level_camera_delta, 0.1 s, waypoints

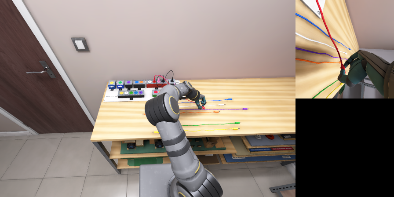R 344 578 463, 42 79 -44, 72 0 69, 2, tips 15 28 90, 15 48 92, 5 37 53. Base. Camera 645, 0 73 68, 100 0 0

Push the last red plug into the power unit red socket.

R457467529516482528498t501508496i501493496m500500500 B500500500
